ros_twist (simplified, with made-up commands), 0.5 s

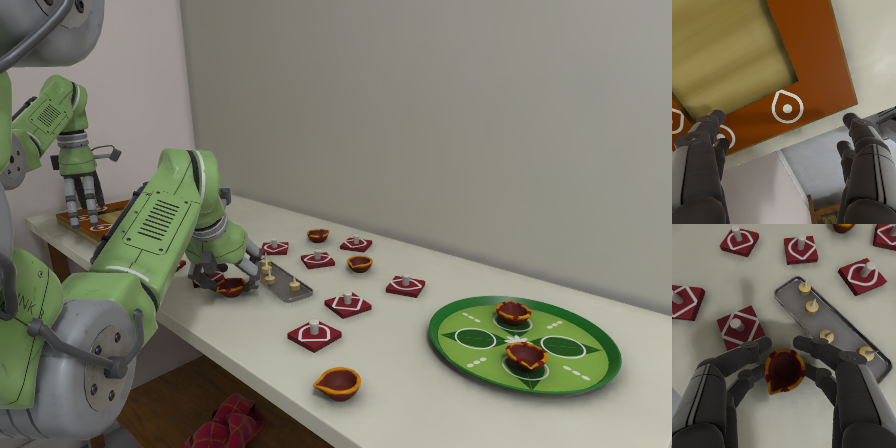R 463 30 30, 52 30 -80, 51 -86 0, 22, tips 18 -20 145, 18 18 144, -18 27 146, -18 -27 147. L 482 509 67, 4 1 -100, -58 -81 -3, 126, tips 18 74 147, 18 -74 147, -18 -74 147, -18 74 147. Base. Camera -45 -538 360, 78 54 -31, 56 -83 -1

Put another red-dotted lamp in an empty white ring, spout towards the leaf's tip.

right_twist: {linear: {x: 0.025, y: -0.029, z: 0.073}, angular: {x: 0.01, y: 0.00, z: -0.15}}
right_gripper: {position: 0.034}
right_thumb: {thumb_x: 0.000, thumb_y: -0.019, thumb_z: 0.008}
right_index: {index_x: 0.000, index_y: 0.031, index_z: 0.010}
right_middle: {middle_x: 0.000, middle_y: 0.029, middle_z: 0.012}
right_ring: {ring_x: 0.000, ring_y: -0.031, ring_z: 0.011}
left_twist: {linear: {x: 0.000, y: 0.000, z: 0.000}, angular: {x: 0.00, y: 0.00, z: 0.00}}
left_gripper: {position: 0.126}
left_thumb: {thumb_x: 0.000, thumb_y: 0.000, thumb_z: 0.000}
left_index: {index_x: 0.000, index_y: 0.000, index_z: 0.000}
left_middle: {middle_x: 0.000, middle_y: 0.000, middle_z: 0.000}
left_ring: {ring_x: 0.000, ring_y: 0.000, ring_z: 0.000}
cmd_vel: {linear: {x: 0.000, y: 0.000}, angular: {z: 0.000}}
